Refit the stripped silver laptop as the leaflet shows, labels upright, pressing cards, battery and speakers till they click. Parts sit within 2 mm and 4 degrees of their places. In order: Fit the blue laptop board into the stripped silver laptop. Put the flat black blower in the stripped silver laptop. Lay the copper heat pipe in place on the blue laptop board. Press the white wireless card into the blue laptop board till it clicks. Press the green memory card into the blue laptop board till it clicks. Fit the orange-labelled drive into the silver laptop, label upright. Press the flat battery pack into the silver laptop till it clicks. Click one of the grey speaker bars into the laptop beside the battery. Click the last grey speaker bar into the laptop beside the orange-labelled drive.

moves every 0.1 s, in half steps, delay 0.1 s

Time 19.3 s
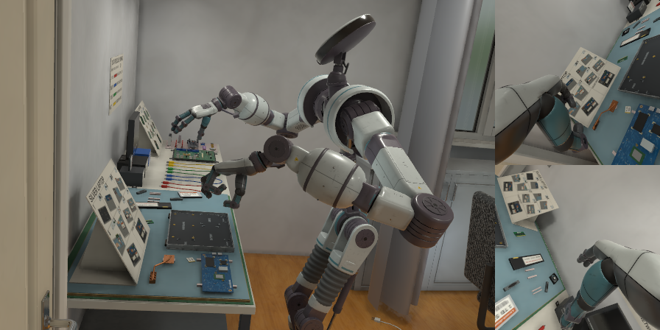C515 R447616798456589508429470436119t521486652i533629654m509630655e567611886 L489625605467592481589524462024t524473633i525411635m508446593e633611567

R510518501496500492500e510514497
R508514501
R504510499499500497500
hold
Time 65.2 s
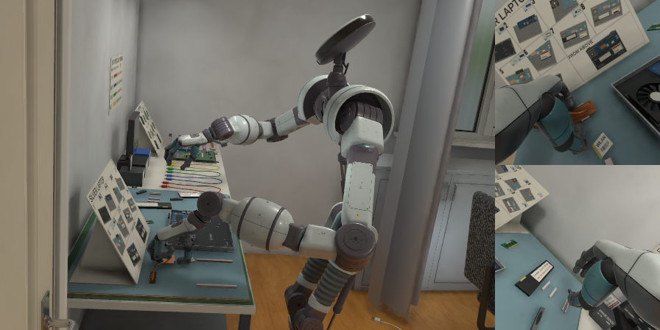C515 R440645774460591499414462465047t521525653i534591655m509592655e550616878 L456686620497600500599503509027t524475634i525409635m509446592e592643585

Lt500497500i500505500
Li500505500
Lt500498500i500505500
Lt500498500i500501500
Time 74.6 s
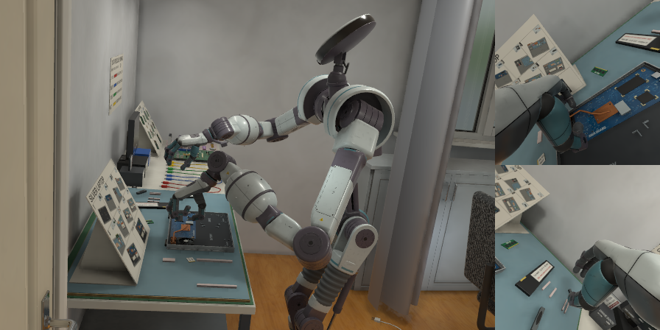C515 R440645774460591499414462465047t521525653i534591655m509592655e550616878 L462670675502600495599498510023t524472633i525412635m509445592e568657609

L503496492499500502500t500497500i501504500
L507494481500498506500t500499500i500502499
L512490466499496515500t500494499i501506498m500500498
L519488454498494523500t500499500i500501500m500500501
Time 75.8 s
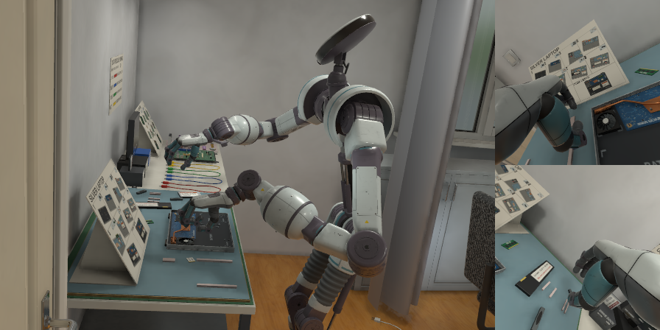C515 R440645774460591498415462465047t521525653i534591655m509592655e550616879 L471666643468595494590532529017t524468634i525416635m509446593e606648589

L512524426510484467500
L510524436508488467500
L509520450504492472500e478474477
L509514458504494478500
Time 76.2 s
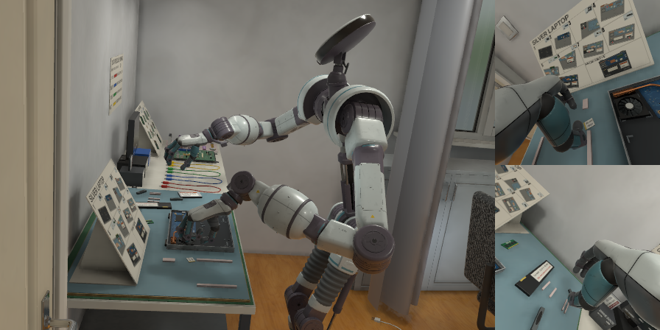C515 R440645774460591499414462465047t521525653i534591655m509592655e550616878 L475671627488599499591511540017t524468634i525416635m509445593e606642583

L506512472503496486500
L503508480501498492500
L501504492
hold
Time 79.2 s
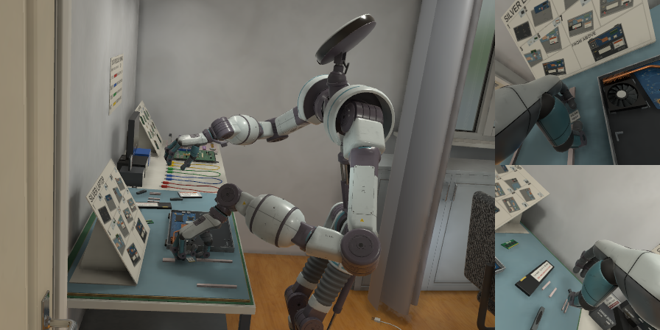C515 R440645774460591499414462465047t521525653i534591655m509592655e550616878 L472687631499600500591500542016t524467633i526416634m509446593e599648589

Li501505501
hold
Lt500499499i501505500
Lt499498500i500505500
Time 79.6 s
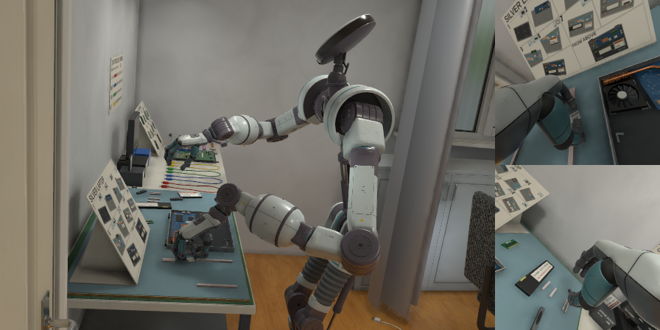C515 R440645774460591499414462465047t521525653i534591655m509592655e550616878 L472687631499600500591501542010t524463634i526420635m509446593e599648589

Lt500498500i500505500
Lt500497500i500504500
Lt500497500i501504501
Lt500501500i500500501
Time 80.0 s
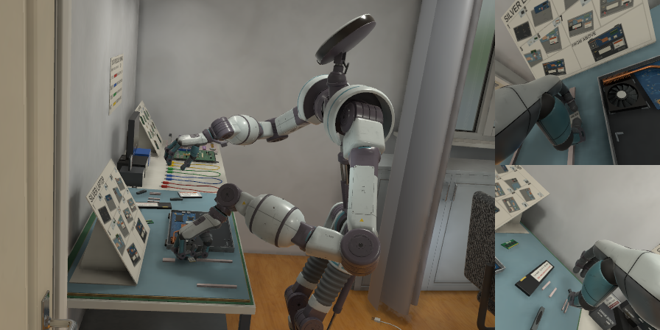C515 R440645774460591499414462465047t521525653i534591655m509592655e550616878 L472687631499600500591500542006t524462633i527424635m509446593e599648590

Lt500498498i500503499m500500499
Lt501494497i501506497m500501496
Lt501489496i502510496
Lm500500496
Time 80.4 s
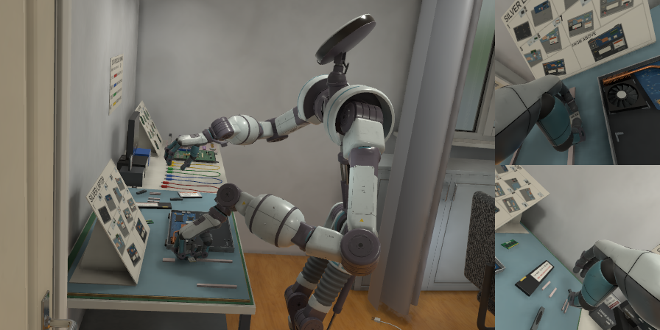C515 R440645774460591499414462465047t521525653i534591655m509592655e550616878 L472687631499600500591500542006t524462633i527425635m509446591e599648590

Lm500500496
Lm500500496
Lm500500496
hold
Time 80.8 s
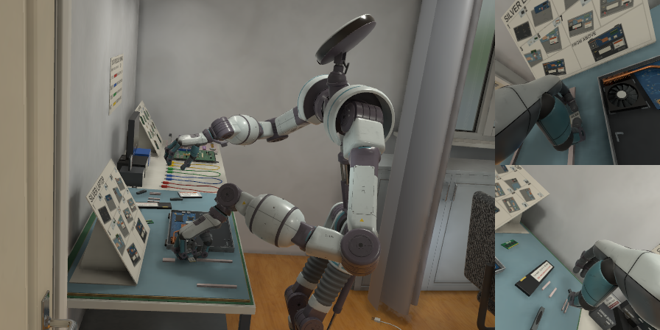C515 R440645774460591499414462465047t521525653i534591655m509592655e550616878 L472687631500600500591500542005t525461634i527425635m509446586e599648589

Lm500500496
L502502501
L501500503m500499497
L497498508
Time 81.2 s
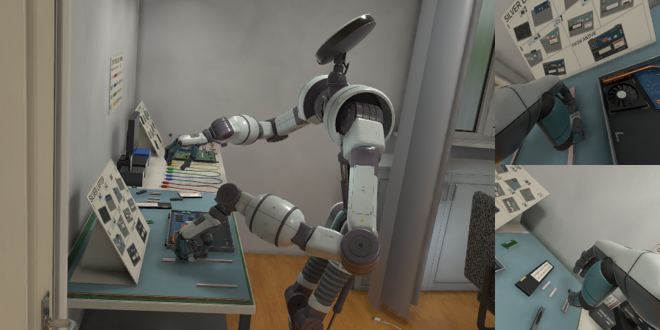C515 R440645774460591499414462465047t521525653i534591655m509592655e550616878 L472687631500600500591500542005t525461634i527425635m509446581e599648589

L493498513
L492498516t501493497i501507497m500499498
L492502516t500495498i500504498
hold
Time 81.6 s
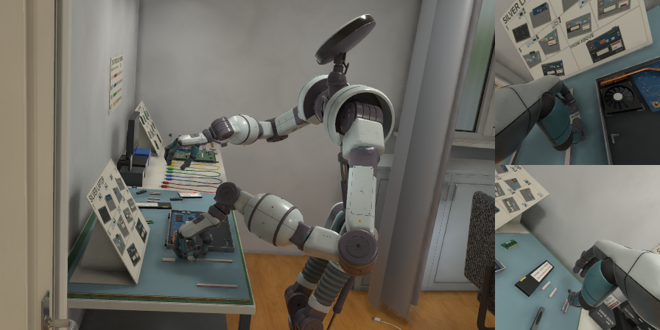C515 R440645774460591499414462465047t521525653i534591655m509592655e550616878 L472686633500600500591500542006t524461634i527425636m509445579e598649591

L499504504t501495498
hold
hold
hold
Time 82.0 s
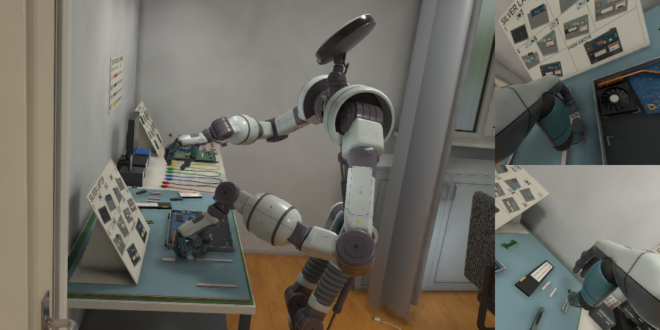C515 R440645774460591499414462465047t521525653i534591655m509592655e550616878 L471686635500600500591500542006t524462634i527425635m509444578e597650592

Lt501496498
Lt500499499i500501499
Lt500501500i500499500
hold
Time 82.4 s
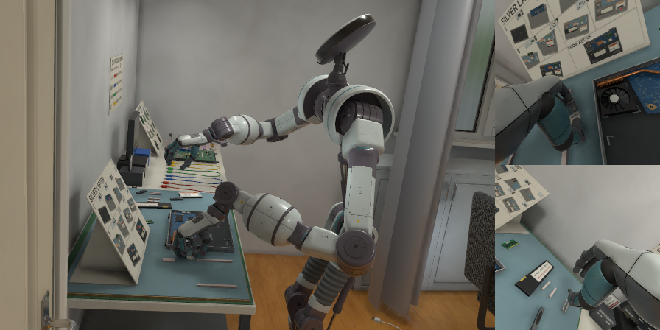C515 R440645774460591499414462465047t521525653i534591655m509592655e550616878 L471687635500600500591500542007t524462634i527425635m509444578e597650592

L500502500t500501500i500499500
Lt500502500i500498500
Lt500504500i499496500
Lt500508500i499490500m500501504
Lt500509501i498489500m500502508
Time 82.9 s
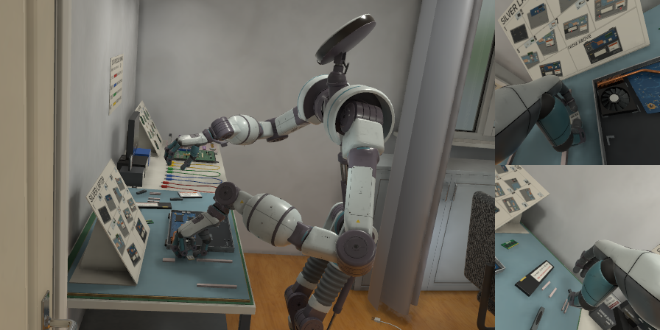C515 R440645774460591499414462465047t521525653i534591655m509592655e550616878 L471687635500600500591500542011t524465633i526422635m509444578e597650592

Lt500505500i499490501m500501510
Lt500501500i499494501m500501509
L500496500t500499499i500499500m500500507
L500490500500502500500t500495499i500504500m500500502
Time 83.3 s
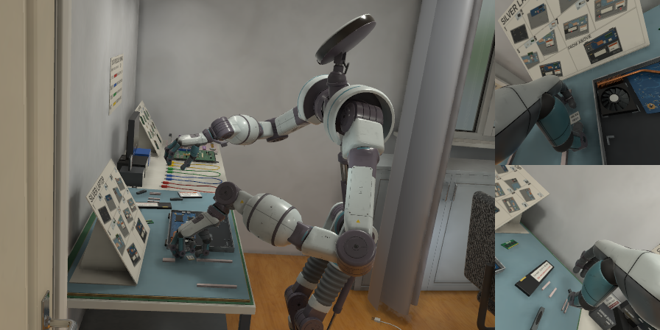C515 R440645774460591499414462465047t521525653i534591655m509592655e550616878 L471687635500600500591500542021t524471634i525412635m509446590e597650592

L501480496500504500500t500492498i501508498m500500497
L505472493500504500500t501491497i502510497e499480480
L506472489500504500500t500503501i500499501m500500503
L506480489t500505502
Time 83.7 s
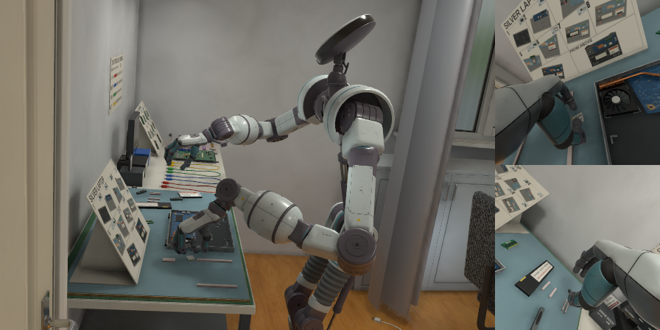C515 R439645774460591499414462465047t521525653i534591655m509592655e550616878 L472682634500600500592500540008t525462631i527421632m509446589e597648590

hold
hold
L500500500
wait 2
L502508501
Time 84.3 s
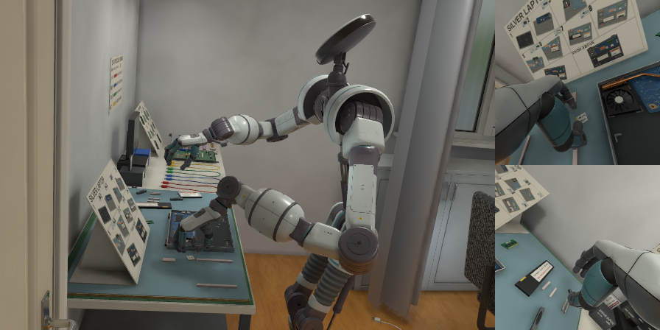C515 R440645774460591499414462465047t521525653i534591655m509592655e550616878 L472681633500600500592500539017t524468634i526416635m509446593e597646588

L504516501
L504522501
L500522500
L500520500
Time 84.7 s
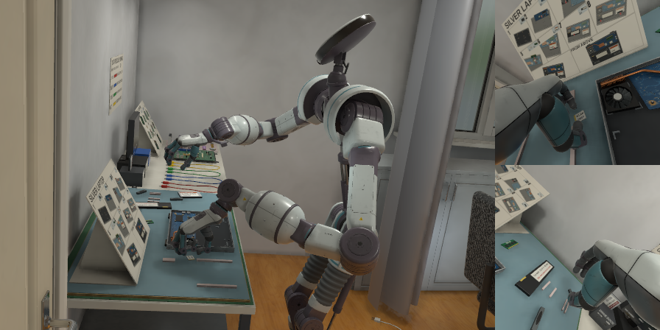C515 R440645774460591499414462465047t521525653i534591655m509592655e550616878 L473684633500600500592500539017t524468634i526416635m509446593e598647588

L500516500
hold
hold
L500500500
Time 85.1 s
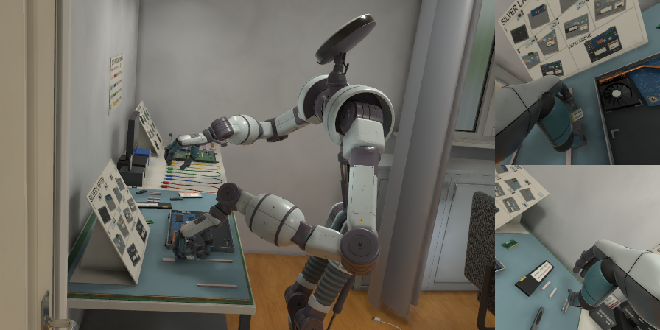C515 R440645774460591499414462465047t521525653i534591655m509592655e550616878 L473686633500600500592500539017t524468634i526416635m509446593e599648589

hold
hold
L500502500
L500504500
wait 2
Lt500496500i500503501
Lt500495500i500504501
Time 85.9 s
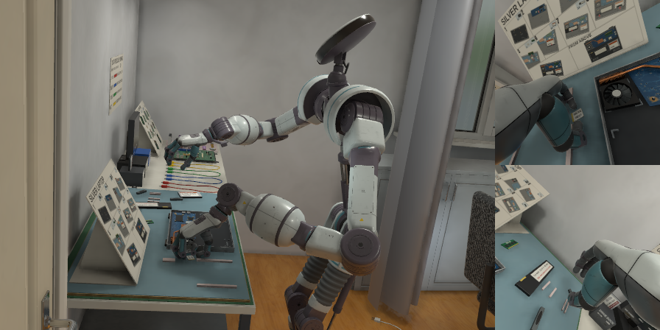C515 R440645774460591499414462465047t521525653i534591655m509592655e550616878 L473687633500600500592500539017t524468634i526416635m509446593e599648589

Li501505501
Li501505500
Lt500499500i501505500
Lt499499500i500505500
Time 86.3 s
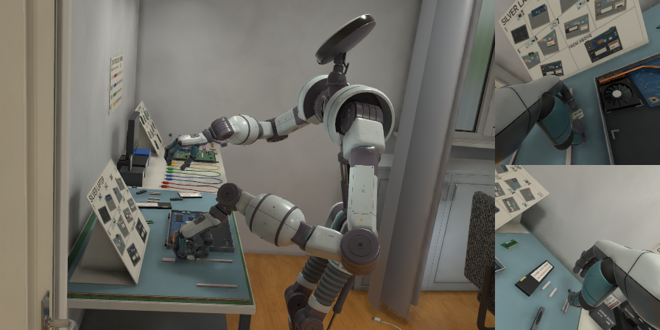C515 R440645774460591499414462465047t521525653i534591655m509592655e550616878 L472686633499600500592500540010t524463634i526420635m509446593e599648589

Lt500498500i500505500
Lt500497499i500505500
Lt500496499i501505500
Lt500499499i500502499m500500499
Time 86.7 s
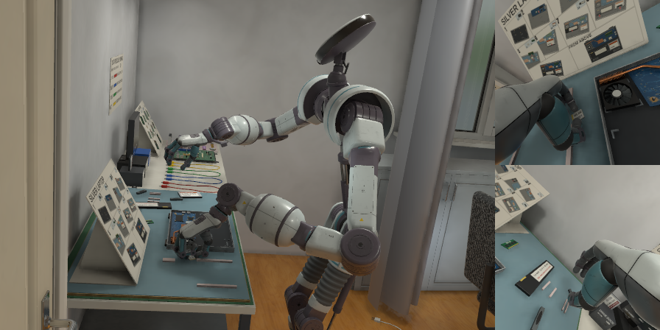C515 R440645774460591499414462465047t521525653i534591655m509592655e550616878 L473687633500600500592500540006t524462634i527425635m509446593e599648589

Lt501495497i501505497m500500497
Lt501491496i501508496m500501496
Li502509496m500500496
Lt501489496i502510496m500500496
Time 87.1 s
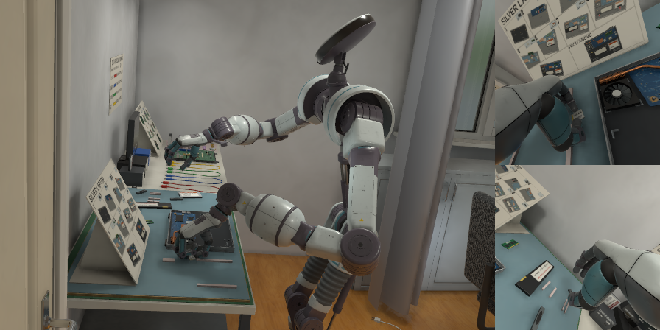C515 R440645774460591499414462465047t521525653i534591655m509592655e550616878 L473687633500600500592500540006t524462633i527425635m509446590e599648589

Lm500500496
Lm500500496
Lm500500496
hold
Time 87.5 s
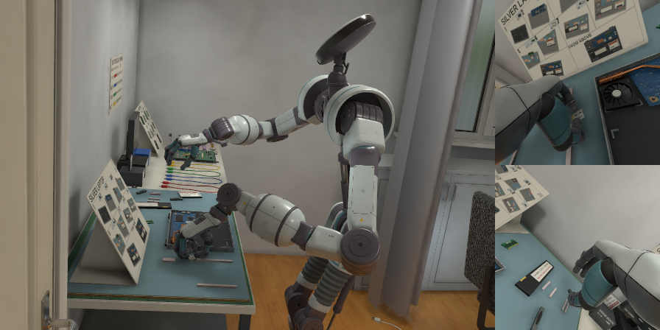C515 R440645774460591499414462465047t521525653i534591655m509592655e550616878 L473687633500600500592500540006t524462634i527425635m509446585e599648589

L500498500m500500496
L500494500
L500492500
L500490500m500498498
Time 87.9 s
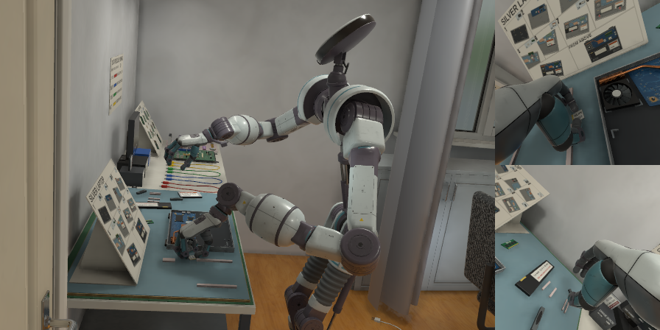C515 R440645774460591499414462465047t521525653i534591655m509592655e550616878 L473686633500600500592500539006t524462634i527426636m509446581e599648589

L500488500
L499480502
L501466504
L498454512500502500500
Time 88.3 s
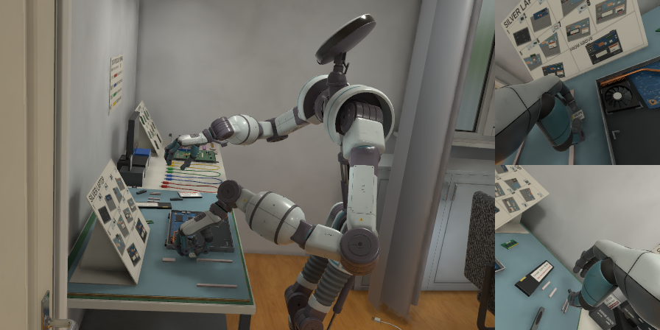C515 R440645774460591499414462465047t521525653i534591655m509592655e550616878 L473683633500600500592500539006t524462634i527426636m509444579e598647589

L495450537501506498500
L492456565501510498500
L488474591501512498500e444522531
L485488607500514500500
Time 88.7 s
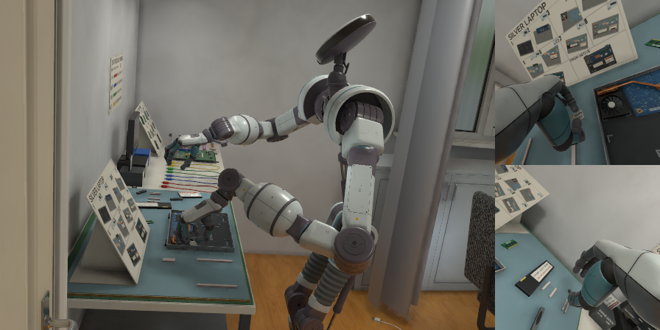C515 R440645773460591499414462465047t521525653i534591655m509592655e550616878 L472674640500600500593500536007t524462634i527426636m509444579e593648590

L485498614500516500500
L485500614500518500500
L488500610501518498500
L486500610501520498500e444524554
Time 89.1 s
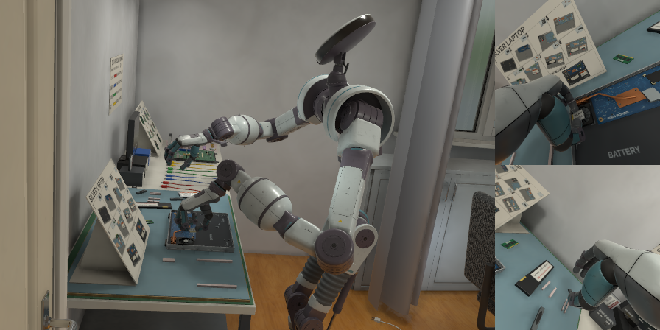C515 R439645774460591499414462465047t521525653i534591655m509592655e550616878 L469673661500600500597500526007t524462634i527426636m509444579e581654600

L486502610500518500500e444522554
L487500608502516501500e446520555
L490502600502514501500
L489498590502512501500
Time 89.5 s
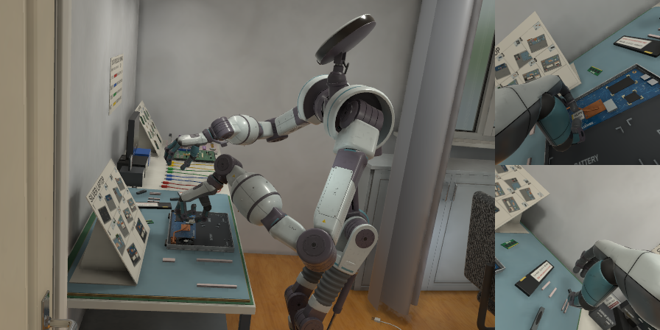C515 R440645774460592499414462465047t521525653i534591655m509592655e550616878 L467673683501600500599499514007t524462634i527426636m509444579e570659611

L490500575500510500500
L492502563
L494504547
L496506535502502501500
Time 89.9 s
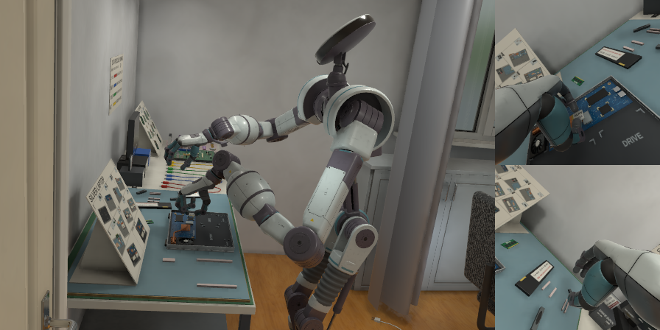C515 R440645774460591499414462465047t521525653i534591655m509592655e550616878 L465673699501600500600499507007t524462634i527426636m509444579e562662621

L499510521
L500510511t503489495
hold
L500502500
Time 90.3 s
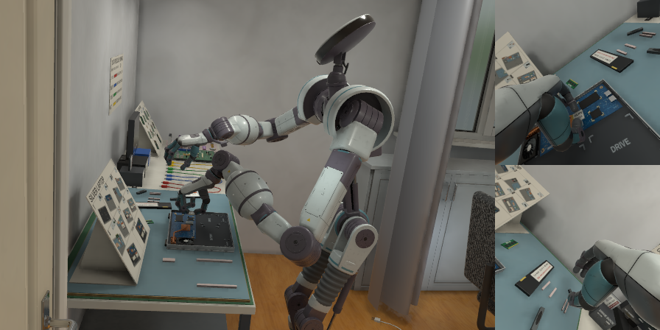C515 R440645774460591499414462465047t521525653i534591655m509592655e550616878 L464675704500600500600499506007t524462634i527426636m509444579e561663625

hold
hold
hold
L499500510
L496502522
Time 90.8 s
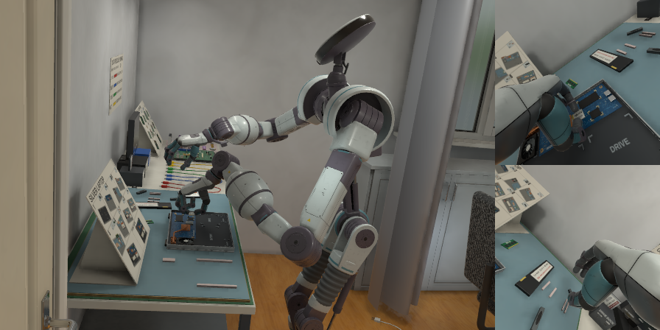C515 R440645774460591499414462465047t521525653i534591655m509592655e550616878 L464675704500600500600500506007t525462634i527426636m509444579e561664625

L495508538500498500500
L493514544499498502500e485506531
L496524535
L498528516
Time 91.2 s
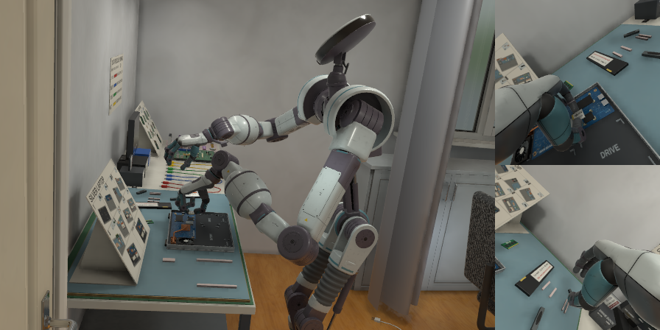C515 R440645774460591499414462465047t521525653i534591655m509592655e550616878 L463676711500600501600500507007t525462634i527426636m509444579e559665630

L501526504
L500518500
hold
hold
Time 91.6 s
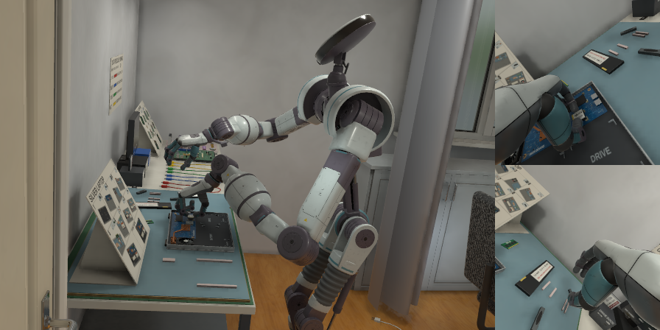C515 R440645773460591499414462465047t521525653i534591655m509592655e550616878 L463681713500600500600500507007t525462634i527426636m509444579e560666631

hold
L500500500
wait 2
L500502500500504500500
L502504501500508500500
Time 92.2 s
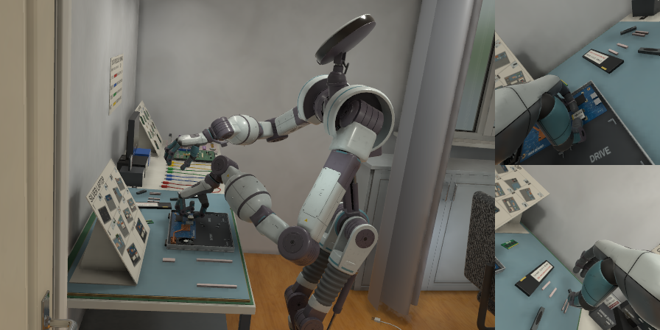C515 R440645774460591499414462465047t521525653i534591655m509592655e550616878 L463681713499600500600501507007t525462634i527426636m509444579e560666631

L503506499500508500500
L501506498
hold
hold
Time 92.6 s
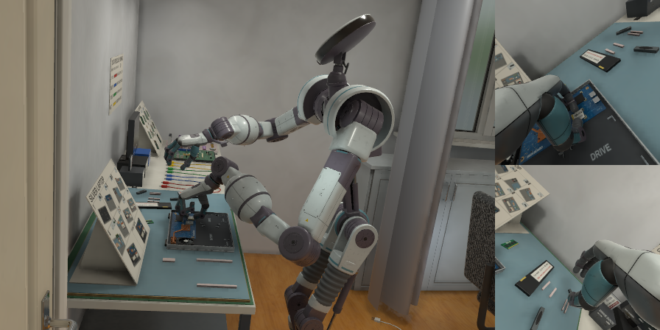C515 R440645774460591499414462465047t521525653i534591655m509592655e550616878 L463682713499600500600501503007t525462634i527426636m509444579e561665629

hold
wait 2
L500506500
L500508500
L500510500
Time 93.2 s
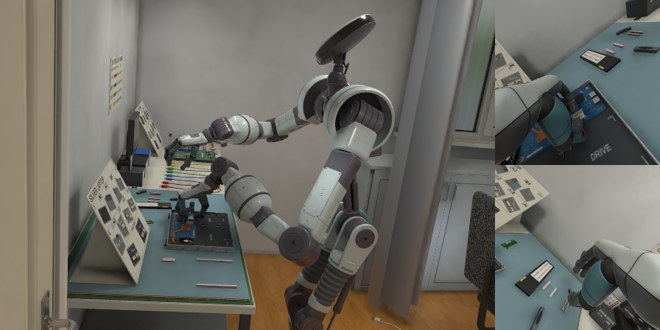C515 R440645774460591499414462465047t521525653i534591655m509592655e550616878 L463682713499600500600501503007t525462634i527426635m509444579e561665630

L500510500
L500512500
hold
L500512500
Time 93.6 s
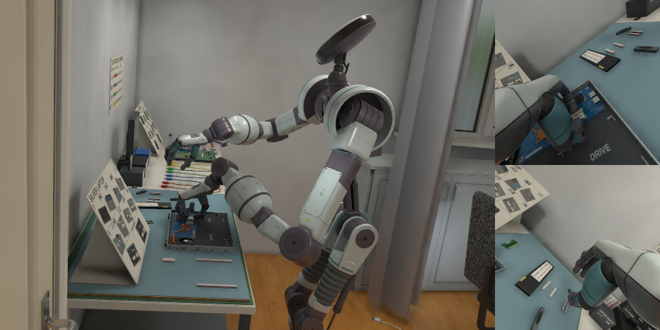C515 R440645774460591499414462465047t521525653i534591655m509592655e550616878 L463683713499600501600501503007t525462634i527426635m509444579e561666630

L500510500t500493498i501507497
L500506500t499496499i500504499m500500502
L500502500i500503499m500501504
Lt500497499m500501505
Lm500501505
hold
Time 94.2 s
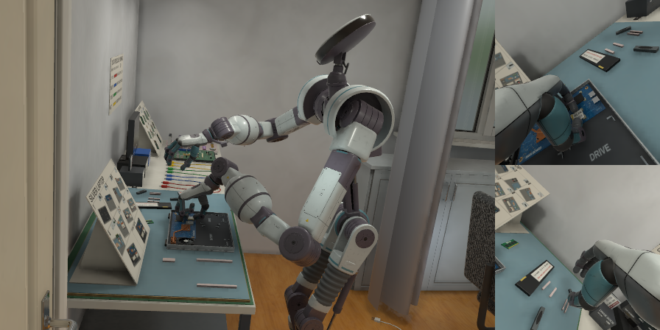C515 R440645774460592499414462465047t521525653i534591655m509592655e550616878 L463683713499600501600501503006t525462633i527426635m509445582e561666630

Lm500500502
hold
L500500500m500500501
hold
L500498500t500498499i500502499
Lt500500499i500501500m500500499
Lt500501500i500499500
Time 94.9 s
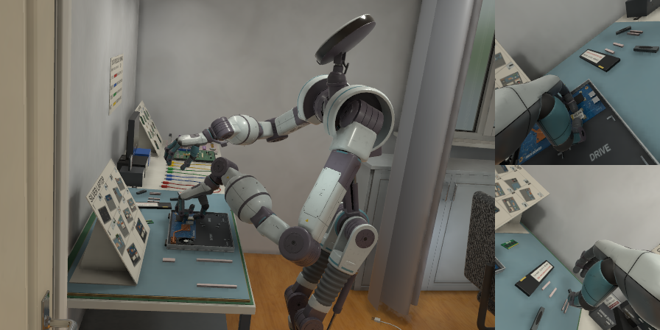C515 R440645774460591499414462465047t521525653i534591655m509592655e550616878 L463683713499600500600501503006t525462633i527426635m509446586e561666630

Lt500501500
Lt500502500i500498500
Li500498500
Lt500505500i499494500m500500502
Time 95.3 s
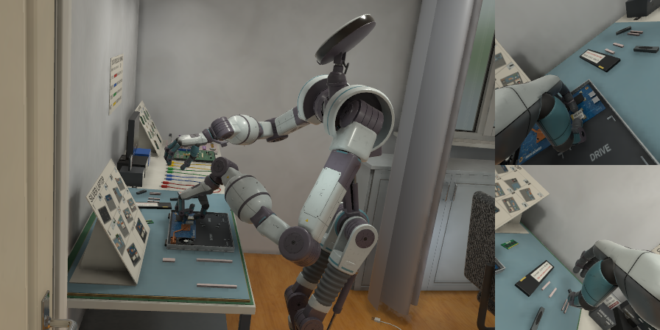C515 R440645774460591499414462465047t521525653i534591655m509592655e550616878 L463682713499600500600501503007t525463633i527425635m509446585e561666630

Lt500505500i499492500m500500504
Lt499503500m500500505
Lm500500505
L500498500
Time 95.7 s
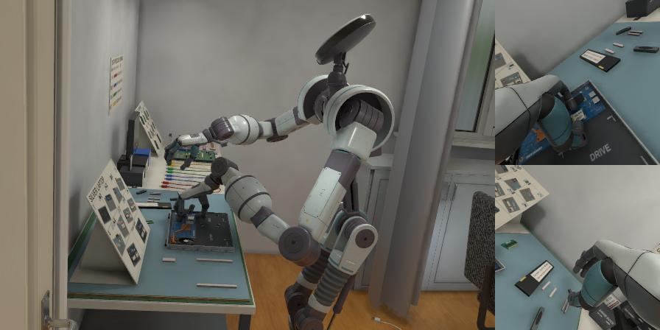C515 R440645774460591499414462465047t521525653i534591655m509592655e550616878 L463682713499600500600501503016t525468633i526417635m509446589e561666630

L500494500
L500486500
L501480498
L501470492
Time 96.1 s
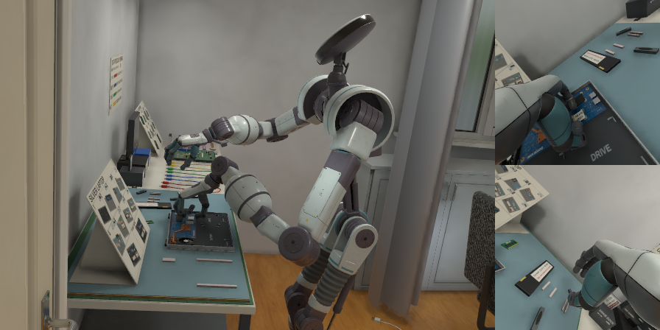C515 R440645774460591499414462465047t521525653i534591655m509592655e550616878 L463681713499600500600501503016t524468633i526416635m509446592e561665630

L500458481
L501456468m500500501e487482476
L501462462
L500476464
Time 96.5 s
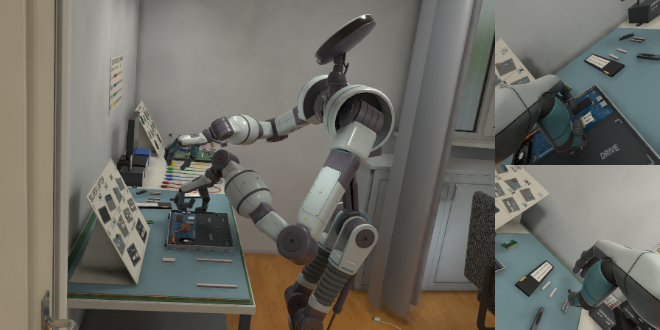C515 R440645774460591499414462465047t521525653i534591655m509592655e550616878 L463674710499600500600501503016t524468633i526416635m509446593e559664628

L501486475
L501492485
hold
hold
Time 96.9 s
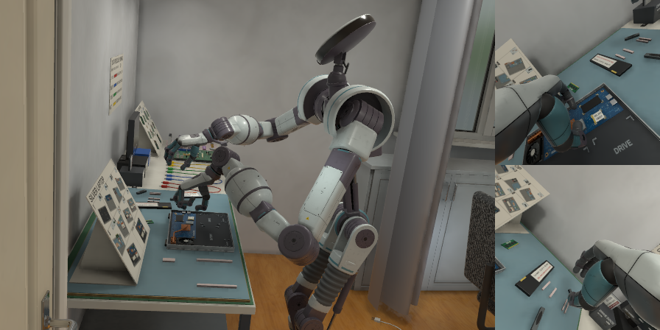C515 R440645774460591499414462465047t521525653i534591655m509592655e550616878 L464670704499600501600501503016t524468633i526416635m509446593e559662623

hold
Rt500499500i500502500m500499499
Rt500491501i498511502m499488493
Rt500478502i495521502m498473475
Rt500470500i493527500m499467454
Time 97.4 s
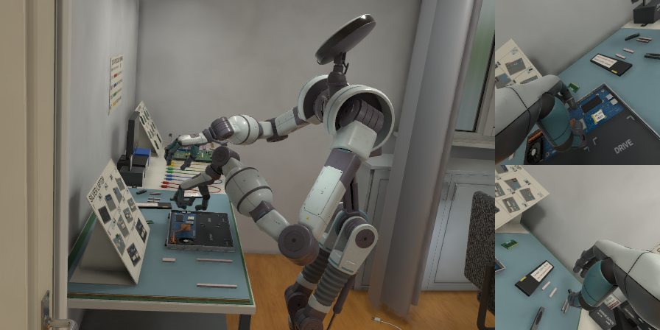C515 R440645774460591499414462465049t521522653i533595655m509588652e550616878 L464670704499600500600501503016t524468633i526416635m509446593e559662623

Rt501476499i492522498m500478450
Rt500483497i492516496m501492469
Rt500491498i495508497m501499487
Rm500500496
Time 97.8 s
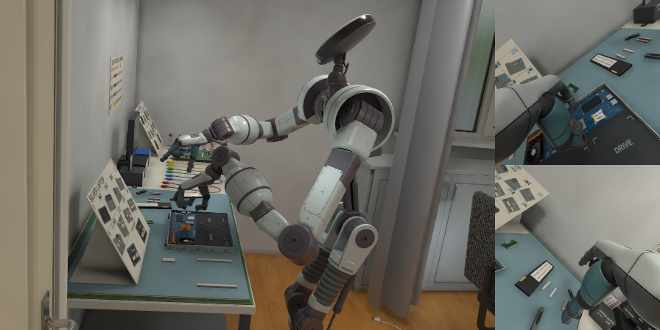C515 R440645774460591499414462465079t522491653i524626654m508555597e550616878 L464670704499600500600501503016t524468633i526416635m509446593e559662623

hold
hold
hold
R496502492500496500500t500507501i500491502 L501496490499500502500
